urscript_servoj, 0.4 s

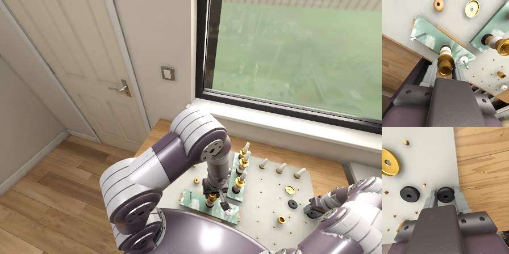R joints 40 75 8 71 0 26 -39, 416 -490 23, 0 0 -100, -2 -100 0, 43. L joints -39 12 42 112 0 14 62, 280 13 191, -1 1 -100, 39 -92 -1, 39. Torso joints 807. Base. Camera 17 23 902, 64 22 -74, 32 -95 0
servoj([0.7017, 1.3147, 0.1349, 1.2364, 0.0014, 0.4599, -0.6832]) # right
rq_move(139) # right
servoj([-0.6741, 0.2163, 0.7380, 1.9488, -0.0055, 0.2445, 1.0836]) # left
rq_move(150) # left
set_torso([0.807])
set_base([0.000, 0.000, 0.0000])

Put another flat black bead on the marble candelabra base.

servoj([0.7019, 1.3157, 0.1347, 1.2353, 0.0016, 0.4603, -0.6836]) # right
rq_move(166) # right
servoj([-0.6708, 0.2207, 0.7312, 1.9539, 0.0068, 0.2410, 1.9641]) # left
set_base([0.000, 0.000, -0.0001])
